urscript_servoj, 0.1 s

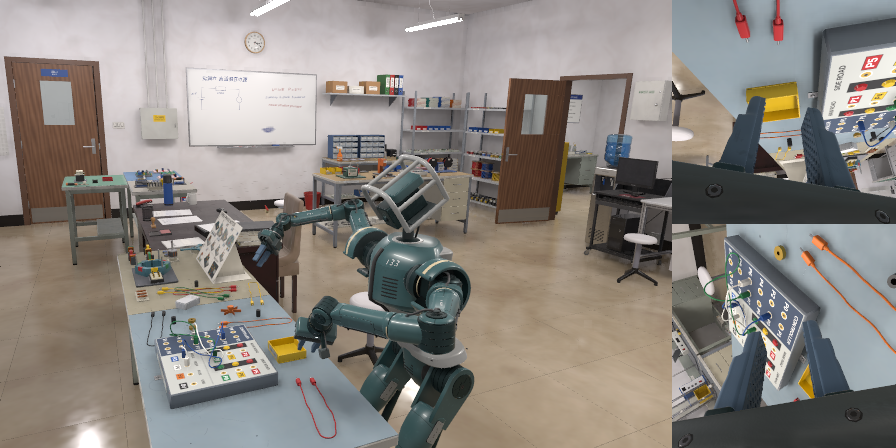R joints 52 117 -65 96 -27 52 17, 368 -545 228, 66 39 -64, -52 -37 -77, 30. L joints 95 53 -97 115 -67 53 -58, 413 80 158, 0 -62 -79, 93 -29 23, 30. Torso joints 352. Base. Camera 930 1314 846, -43 -87 -23, -90 43 2
servoj([0.9091, 2.0454, -1.1259, 1.6798, -0.4772, 0.9103, 0.2943]) # right
rq_move(186) # right
servoj([1.6621, 0.9171, -1.6989, 2.0005, -1.1731, 0.9231, -1.0104]) # left
rq_move(186) # left
set_torso([0.352])
set_base([0.000, 0.000, 0.0000])

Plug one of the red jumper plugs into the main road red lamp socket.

servoj([1.0227, 2.1279, -1.2615, 1.8685, -0.4557, 0.6115, 0.1921]) # right
servoj([1.5363, 0.8474, -1.7212, 1.9278, -1.1216, 0.7847, -0.9670]) # left
set_torso([0.351])
set_base([0.000, 0.000, -0.0002])
